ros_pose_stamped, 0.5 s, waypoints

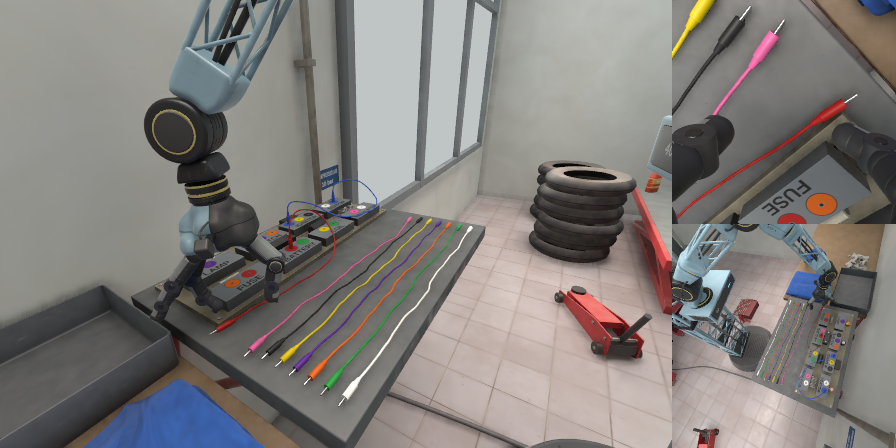R 757 186 63, -8 -4 -100, 88 47 -9, 73, tips 0 -49 176, 30 124 157, 0 47 178, -30 124 157. Base. Camera 416 526 378, 39 -84 -39, -91 -40 -5
pose: {position: {x: 0.7567, y: 0.1858, z: 0.0635}, orientation: {x: -0.512, y: -0.858, z: 0.040, w: 0.023}}
gripper: {position: 0.0728}
thumb: {thumb_x: 0.0000, thumb_y: -0.0494, thumb_z: 0.1755}
index: {index_x: 0.0303, index_y: 0.1244, index_z: 0.1567}
middle: {middle_x: 0.0000, middle_y: 0.0467, middle_z: 0.1778}
ring: {ring_x: -0.0303, ring_y: 0.1243, ring_z: 0.1571}
base: {forward: 0.0000, left: 0.0000, turn_left: 0.000}

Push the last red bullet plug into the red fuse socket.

pose: {position: {x: 0.7690, y: 0.2009, z: 0.0337}, orientation: {x: -0.512, y: -0.858, z: 0.040, w: 0.023}}
gripper: {position: 0.0730}
thumb: {thumb_x: 0.0000, thumb_y: -0.0495, thumb_z: 0.1754}
index: {index_x: 0.0303, index_y: 0.1243, index_z: 0.1569}
middle: {middle_x: 0.0000, middle_y: 0.0467, middle_z: 0.1777}
ring: {ring_x: -0.0303, ring_y: 0.1242, ring_z: 0.1575}
base: {forward: 0.0001, left: 0.0000, turn_left: 0.000}
